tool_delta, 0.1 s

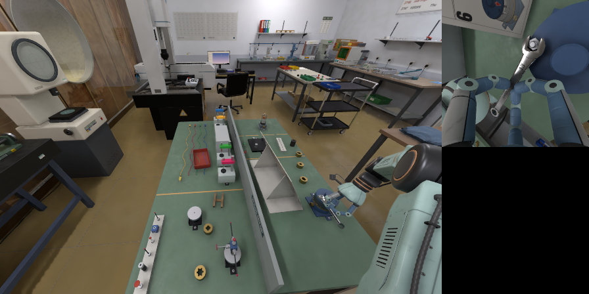R 489 625 346, -48 86 -16, 87 46 -17, 5, tips 0 -18 135, 6 3 132, -5 4 133. Base. Camera 725, 0 62 79, 100 0 0

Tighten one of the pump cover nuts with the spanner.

R499493504502504508495t500510493i491494493m510494492 B500500500
